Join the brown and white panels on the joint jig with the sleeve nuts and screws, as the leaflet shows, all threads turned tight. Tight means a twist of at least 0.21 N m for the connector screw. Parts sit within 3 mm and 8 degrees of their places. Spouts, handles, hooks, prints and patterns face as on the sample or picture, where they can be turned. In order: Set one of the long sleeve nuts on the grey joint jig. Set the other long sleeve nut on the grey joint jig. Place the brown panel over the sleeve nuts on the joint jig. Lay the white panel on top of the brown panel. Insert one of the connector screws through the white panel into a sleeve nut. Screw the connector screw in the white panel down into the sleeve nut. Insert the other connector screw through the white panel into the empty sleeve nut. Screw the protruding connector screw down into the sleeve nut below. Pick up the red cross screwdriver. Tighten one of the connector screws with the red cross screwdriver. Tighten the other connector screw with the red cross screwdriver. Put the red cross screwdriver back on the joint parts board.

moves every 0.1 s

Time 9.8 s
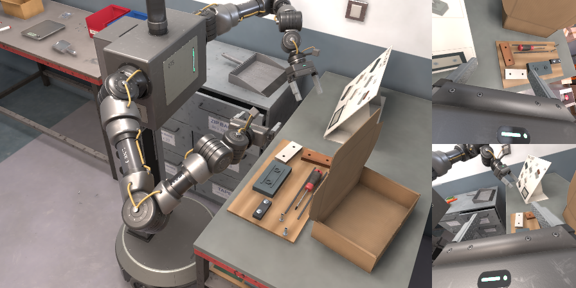C542 R531704506545524586589500454110e450716423 L583730570531572438420485443110e559677677

L472535467516517504500e533485444
L475531475516515502500e527483446
L480526483516513501500e521481450
L484522488515511500500e516480455
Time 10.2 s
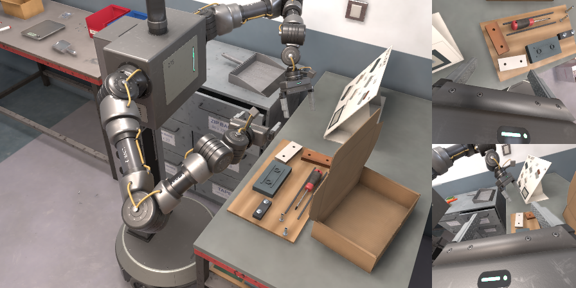C542 R531704506544524586589500454110e449716423 L574741561518585450410493457110e570671657

L489517493513509499500e511483463
L492513496510506499500e507487471
L495508498507504499500e505492480
L497506500504502499500e503496488
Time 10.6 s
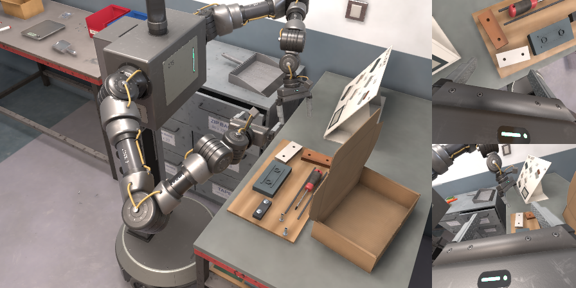C542 R531704506544524586589500454110e450716423 L571746559515590459407499463110e574666644

Le501497495
hold
hold
hold
R501503498500502501460
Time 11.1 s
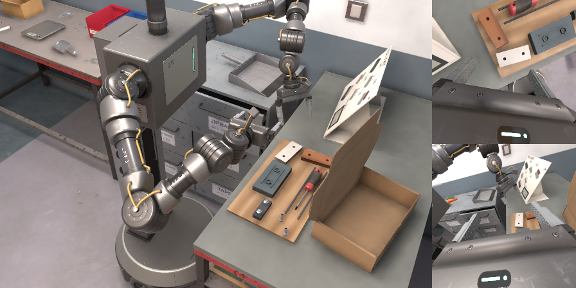C542 R531704506544524586589500454110e449716423 L571747559516591460407500464110e574665643

R503506495499504503460
R507513490498509506460
R510518486497513508460
R512524482496516510460
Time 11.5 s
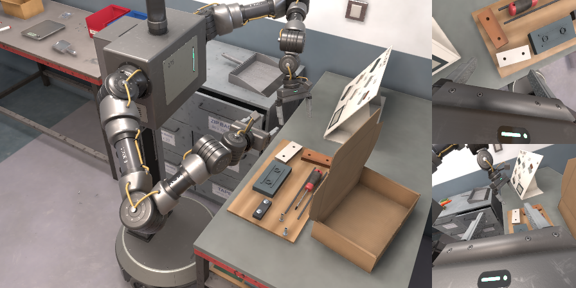C542 R533708503551529581584505445075e448716422 L571747559516591460407500464110e574665643

R513525480496517511460
R513526479496518512465
R513526479496519512500
R513526479495519512500
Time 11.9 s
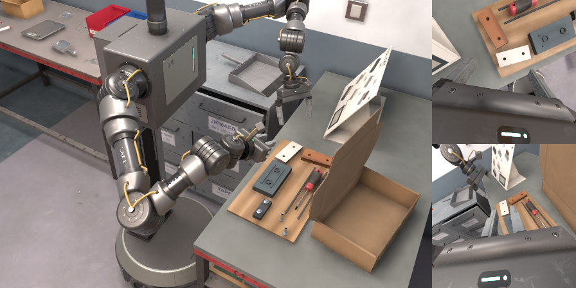C542 R538718495563541566567513427026e446715422 L571747559516591460407500464110e574665643

R513527479495518512500
R512527479496518512500
R511527479496518512500
R511526479496519512500
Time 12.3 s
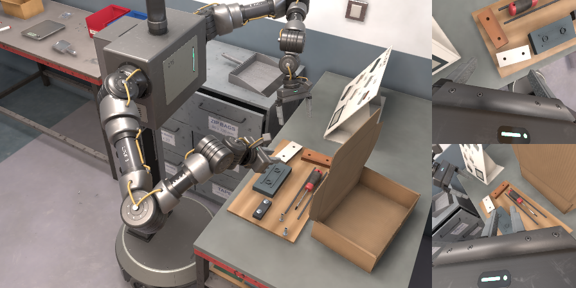C542 R543728487569555548546518413026e449714422 L571747559516591460407500464110e574665643

R511526478495519512500
R511526479496518512500
R511525479496518512500
R510526479496518512500e522486504
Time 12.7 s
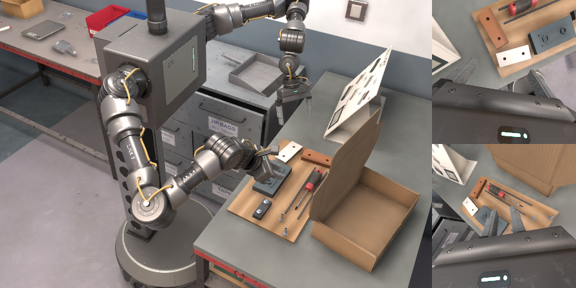C542 R547738479568568528521519404026e456712424 L571747559516591460407500464110e574665643

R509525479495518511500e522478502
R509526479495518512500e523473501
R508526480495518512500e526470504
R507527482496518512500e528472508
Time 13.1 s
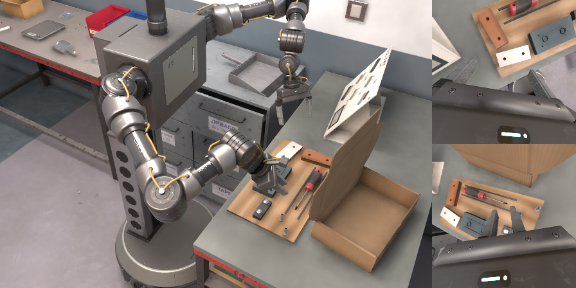C542 R550748471561579508495514401026e465703425 L571747559516591460407500464110e574665643

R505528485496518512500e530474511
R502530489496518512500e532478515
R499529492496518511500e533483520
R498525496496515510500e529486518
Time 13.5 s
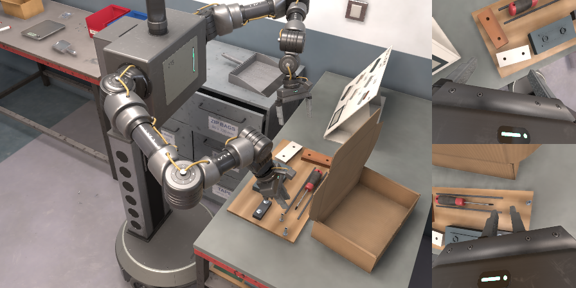C542 R552759466548587491470506405026e476695430 L571747559516591460407500464110e574665643

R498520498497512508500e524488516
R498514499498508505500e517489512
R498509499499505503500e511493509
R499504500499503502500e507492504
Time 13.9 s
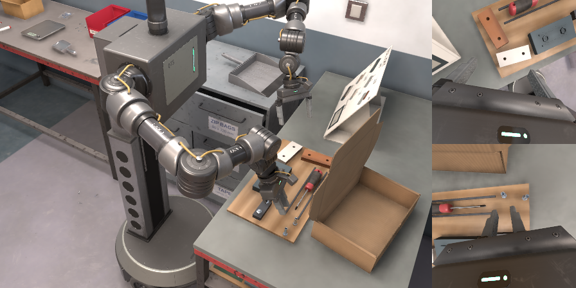C542 R551765466539590483458501409026e483691435 L571747559516591460407500464110e574665643

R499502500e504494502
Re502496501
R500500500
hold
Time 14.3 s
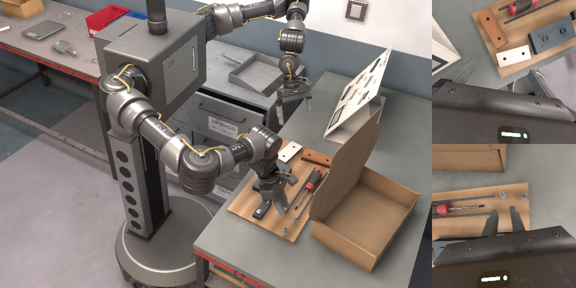C542 R551766466538591482457500410026e484689435 L571747559516590460407500464110e574665643

hold
hold
R505500498e502493500
R512500495e505487502
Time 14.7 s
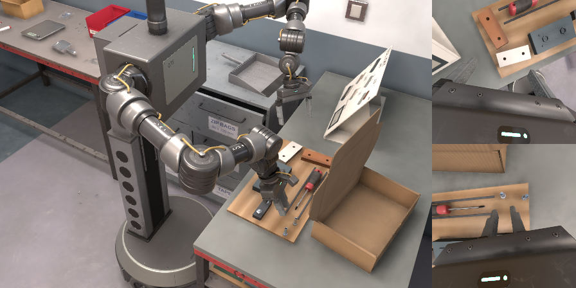C542 R552766465538591482457500410026e484689436 L571747559516591460407500464110e574665643

R520499491e507490505
R523499489e507496506
R520500490e506498505
R514500493
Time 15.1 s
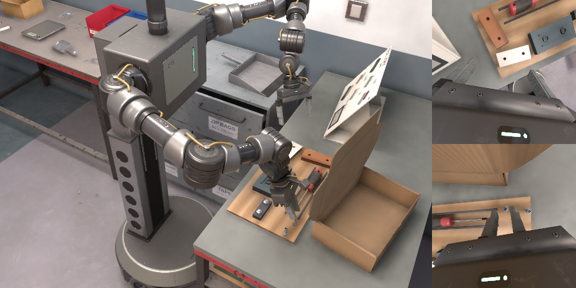C542 R560766461538591482457500410026e487686438 L571747559516591460407500464110e574665643

R507500497
hold
R500500500
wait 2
R500504499
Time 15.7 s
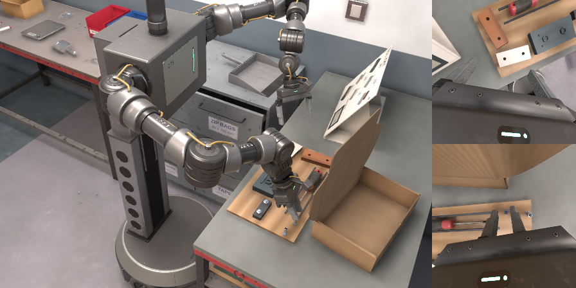C542 R561766461538591482457500410026e488686438 L571747559516591460407500464110e574665643

R500509500
R500516500
R501519500
R501518499
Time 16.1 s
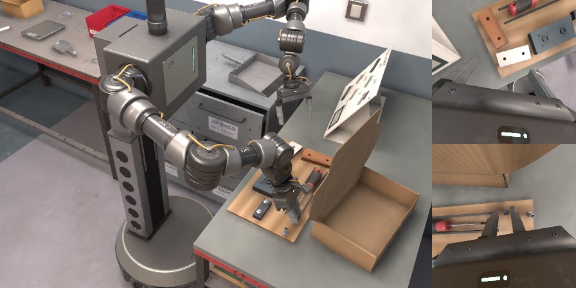C542 R561771461538591482457500410026e488689439 L571747559516591460407500464110e574665643

R500513500
R500508501
hold
R500500500
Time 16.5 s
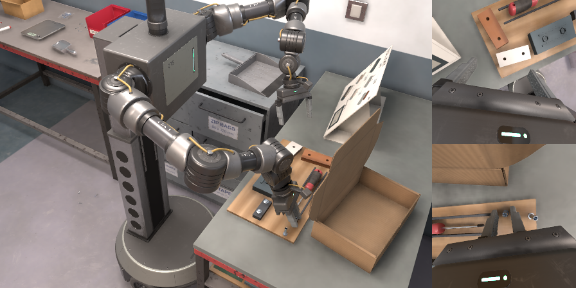C542 R561775461538591482457500410026e488692439 L571747559516591460407500464110e574665643

R500499500500500500474
hold
R500500500
hold
hold
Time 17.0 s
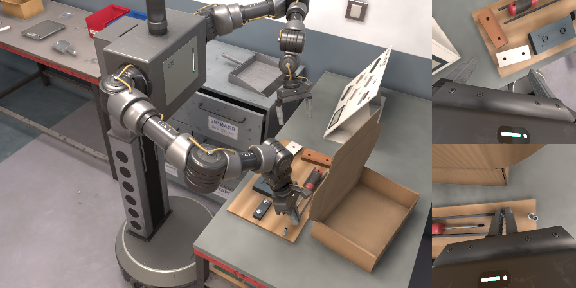C542 R561774461538591482457500410008e488692439 L571747559516591460407500464110e574665643

hold
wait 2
R500493500500498500500
R500485501500495500500
R499471508500490500500
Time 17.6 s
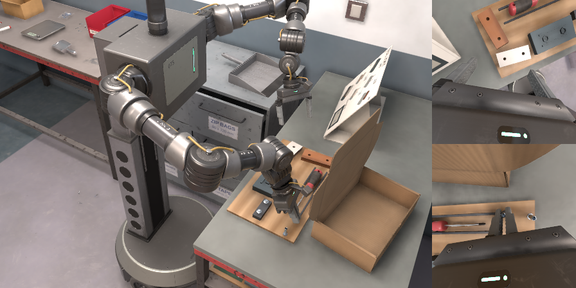C542 R561771461539591483461500408008e488690439 L571747559515591460407500464110e574665643

R497465518500486500500
R495471536500483500500
R492484553500482500500
R491495564500481501500
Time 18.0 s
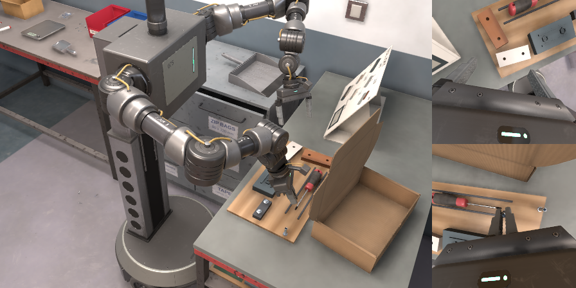C542 R559762476542590492482500402008e488684439 L571747559516591460407500464110e574665643

R491499565500482500500
R490500566500482500500
R489500565501482500500
R489499564500482500500e521499526
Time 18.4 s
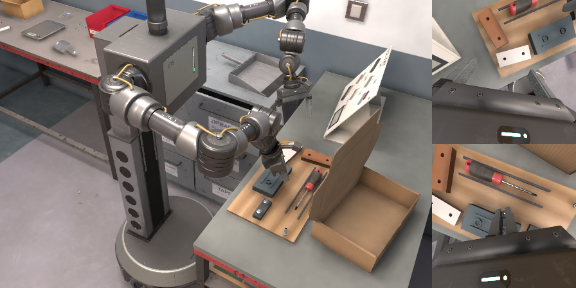C542 R556762500542591502505500400008e496685447 L571747559516591460407500464110e574665643

R490500560500483501500e521498528
R492503551500486500500
R494508538501490500500
R496510521501494500500
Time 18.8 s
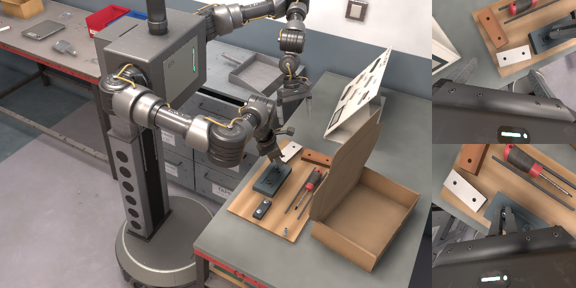C542 R553763518541591509522500402008e502686456 L571747559516590460407500464110e574665643

R498511508
R499508501
R500505500
hold
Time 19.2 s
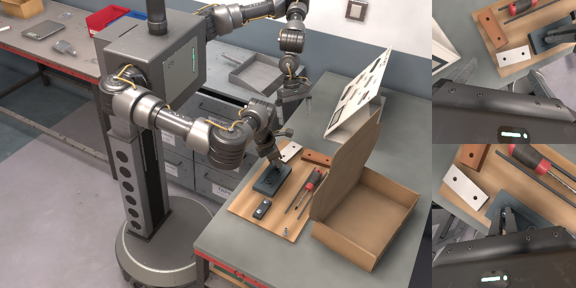C542 R553766519541591510523500403008e503688457 L571747559516591460407500464110e574665643

hold
hold
R500500499
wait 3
R499501499
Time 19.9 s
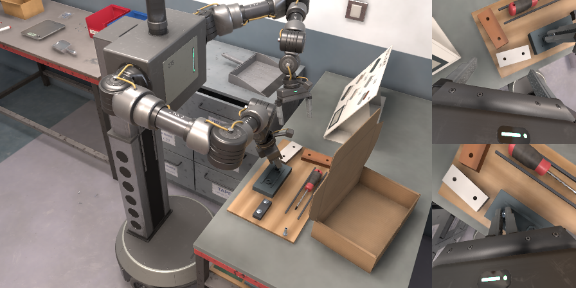C542 R553766519541591510523500403008e503688457 L571747559516591460407500464110e574665643

R499502497
R499504495499501500500
R499504496
R499505498
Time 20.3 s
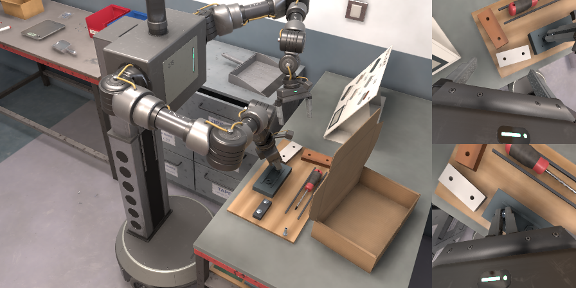C542 R552768518541591509523499403008e502689457 L571747559516591460407500464110e574665643

R499504500500502500500
R500504500500504500500
R499504500500508500500
R499503499500511500500
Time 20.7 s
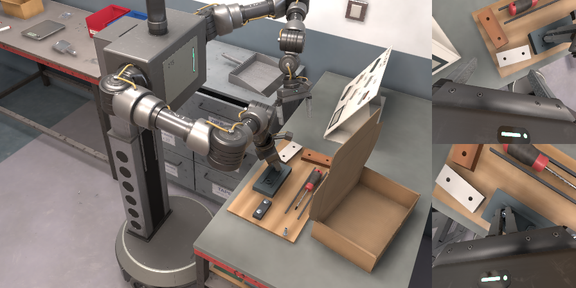C542 R552769518542591508519500402008e503690458 L571747559516590460407500464110e574665643

R499501499500509500500
hold
hold
hold
R500500500500500500500
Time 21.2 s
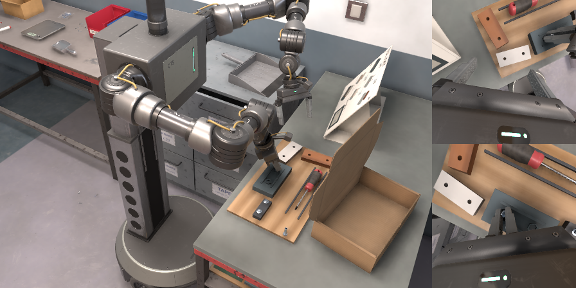C542 R552769518542590504511500401008e504690459 L571747559516591460407500464110e574665643

hold
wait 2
R500500500500500500518
hold
hold
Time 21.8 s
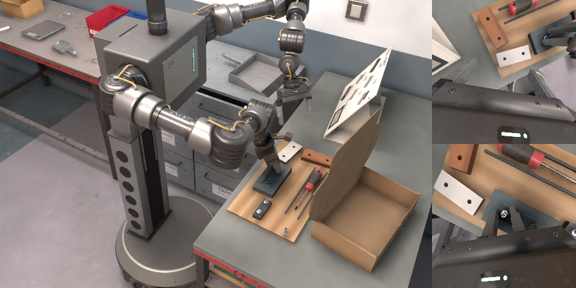C542 R552769518542591504511500401026e504690459 L571747559516591460407500464110e574665643

hold
R499498500
R499493499500501500500
R500486496500502500500
R500478487500503500500
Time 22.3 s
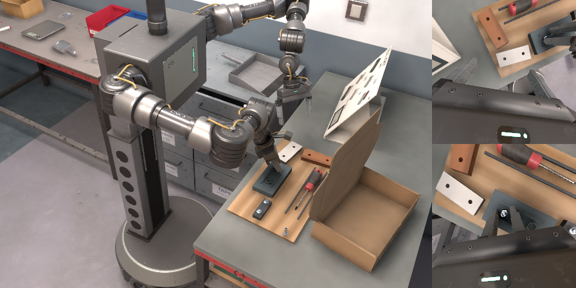C542 R552767517542590504510500400026e504689459 L571747559516591460407500464110e574665643

R499477474500505500500e492471484
R499484457500509500500e487472474
R500492443500512500500
R499499438500513501500
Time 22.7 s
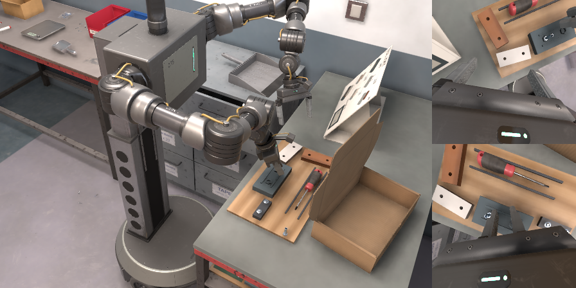C542 R552760503543590499499500400026e499680451 L571747559516590460407500464110e574665643

R500499437500513500500
R500500437500513500500
R499500437500513500500
R499500438500513500500
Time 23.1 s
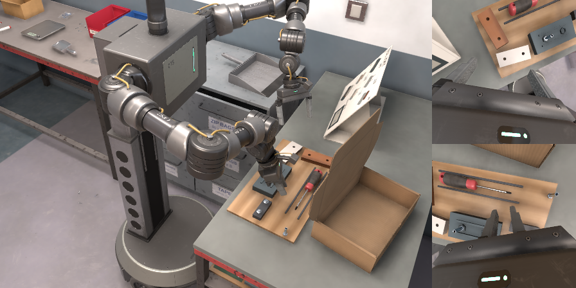C542 R552760480542591493483500402026e488680438 L571747559516590460407500464110e574665643

R499499438500513500500
R499499440500512500500e476497479
R499502446499511500500
R499509459499510500500
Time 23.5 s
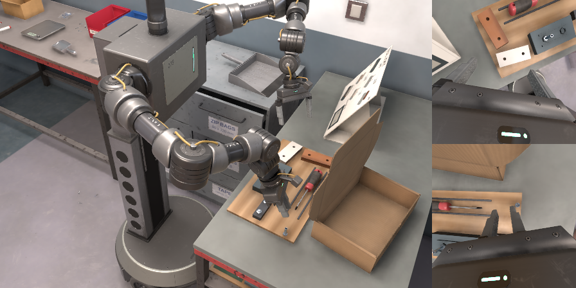C542 R552760457540591486467500406026e479679430 L571747559516591460407500464110e574665643

R500515475500509500500e494514496
R500515489500506500500
R500512496
R500506500499501499500
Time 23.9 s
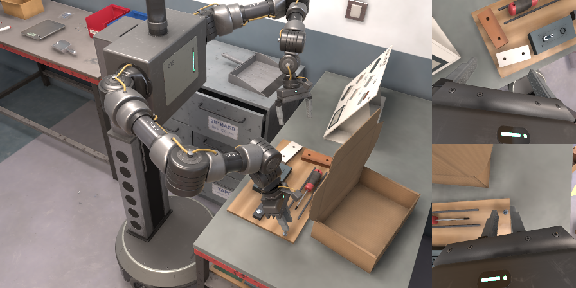C542 R552765450538591483459500409026e477684429 L571747559516591460407500464110e574665643

R500503501500501500500
hold
R500500500
hold
hold
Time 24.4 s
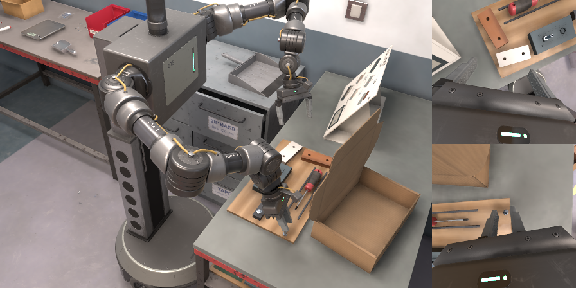C542 R552766450538591482458500409026e477684430 L571747559516591460407500464110e574665643

R500504500
R500509501
R500516501
R500519500
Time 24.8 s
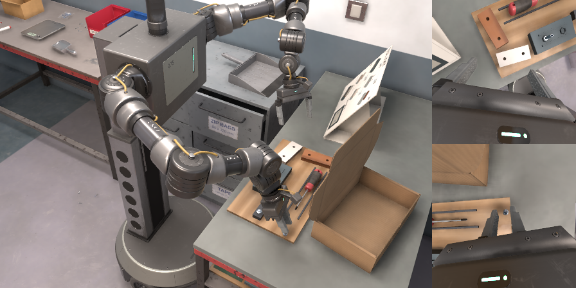C542 R552769451538591482458500409026e478686430 L571747559516591460407500464110e574665643

R500518500
R499514500
R500507500
hold
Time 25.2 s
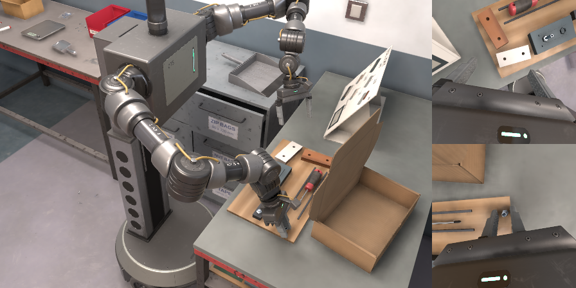C542 R552775451538591482458500409026e478690430 L571747559516591460407500464110e574665643

R500500500
R500500500500500500474
hold
hold
hold
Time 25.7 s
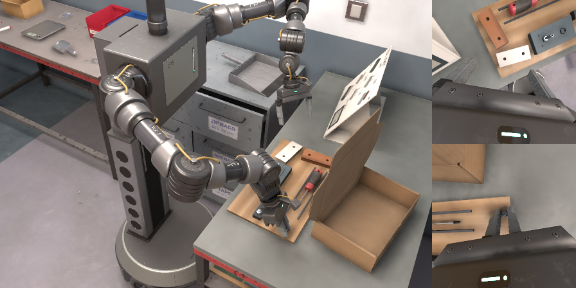C542 R552775450538591482458500409009e478690430 L571747559516591460407500464110e574665643

hold
hold
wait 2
R500494500500499500500
R499486502500497500500
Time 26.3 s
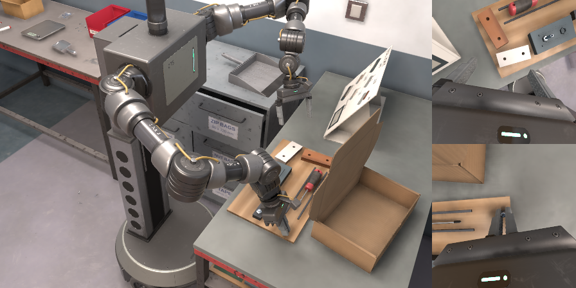C542 R552774450538591483459500409007e478690430 L571747559516591460407500464110e574665643

R499473507500494500500
R497465515500491500500
R495470532500489500500
R492483548500489500500
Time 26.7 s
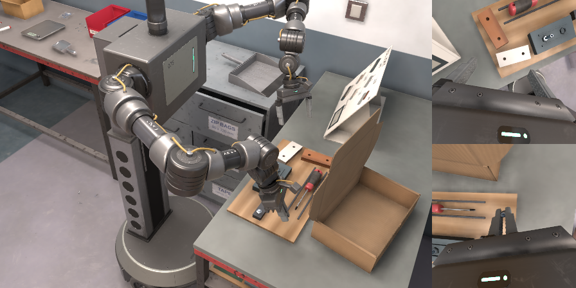C542 R550763458540591487470500405007e477683429 L571747559516591460407500464110e574665643

R490495559500489500500
R490498561500489500500e523497519
R490500561500488500500e525497522
R489499560500489500500
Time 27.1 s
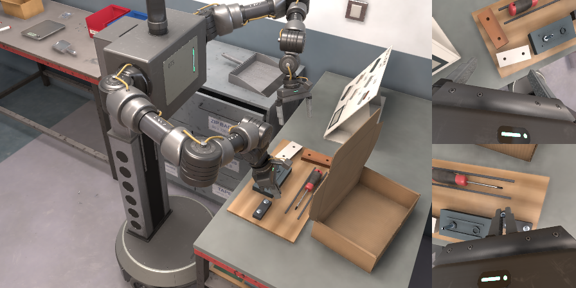C542 R547762481542590493485499401007e485682436 L571747559516591460407500464110e574665643

R489500559500489501500
R490500556500490501500e529493531
R493505544500492501500e524490528
R494509531500494500500e517495520
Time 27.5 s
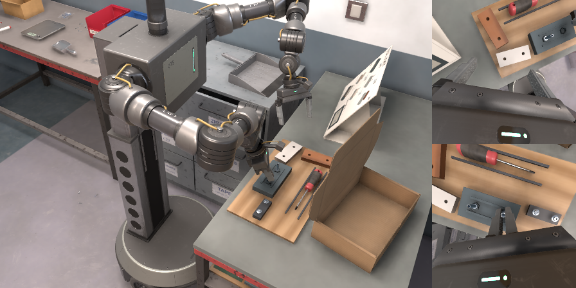C542 R543763501542591498496499400007e496680447 L571747559516591460407500464110e574665643

R497511517
R498511506
R500507500
R500504499
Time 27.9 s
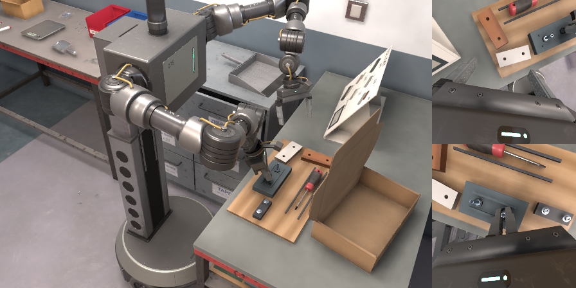C542 R543767503542591499498499400007e498682450 L571747559516591460407500464110e574665643

hold
hold
R499501500
hold
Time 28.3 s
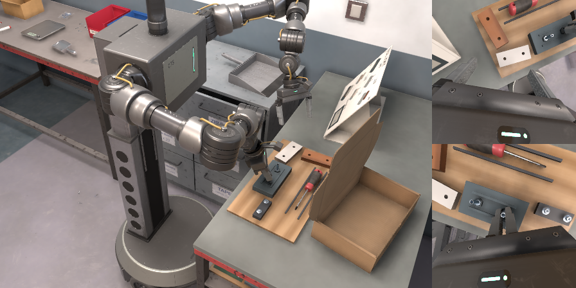C542 R543767503542591498498499400007e498682450 L571747559516591460407500464110e574665643

hold
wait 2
R500500500
R501501499500499500500
R501503499
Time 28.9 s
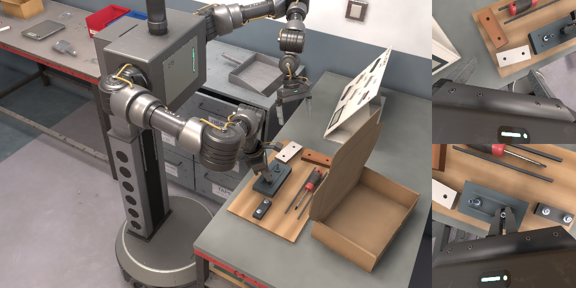C542 R543767503542591499499499400007e498683449 L571747559516591460407500464110e574665643

R500504499
R499505500501501500500
R500504500501503500500
R500504500500507500500
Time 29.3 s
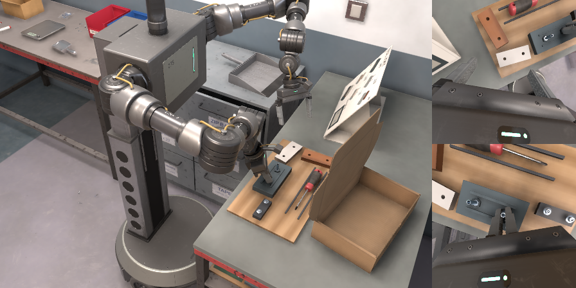C542 R543769503542591499497500400007e497684449 L571747559516591460407500464110e574665643

R500502500500510500500
R499501500500510500500
R499500500500506500500
hold
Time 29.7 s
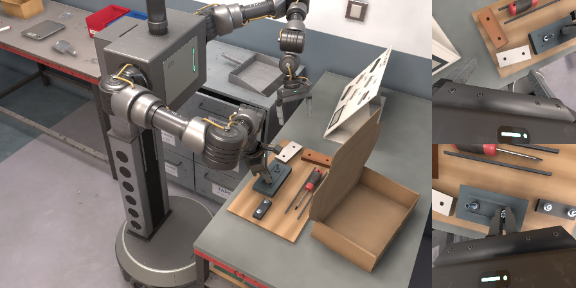C542 R543770503542591494487500401008e500684452 L571747559516591460407500464110e574665643

hold
R499500500500501500518
hold
hold
R500500500500501500500
